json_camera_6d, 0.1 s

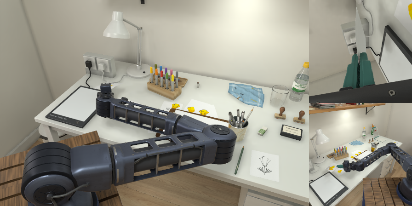R -238 -72 1343, -12 -38 92, 6 92 39, 2. Camera 862, -3 -80 -60
{"arm": {"position": [-0.238, -0.072, 1.343], "rotation": [0.991, -0.101, 0.084, 0.060, 0.919, 0.390], "gripper": 0.002}}

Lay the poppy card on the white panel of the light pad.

{"arm": {"position": [-0.310, -0.067, 1.347], "rotation": [0.991, -0.105, 0.081, 0.075, 0.947, 0.311], "gripper": 0.000}}
